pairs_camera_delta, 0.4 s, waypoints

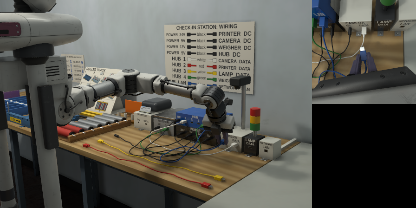R 260 142 1394, 27 74 62, 87 9 -48, 17. Base. Camera 523, -4 -98 -21

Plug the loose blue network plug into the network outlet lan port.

position x=+102 y=+38 z=-49 rotation rx=+0.4 ry=+12.7 rz=+2.3 grip=-17 | base forward=+0 left=+0 turn_left=+0.0
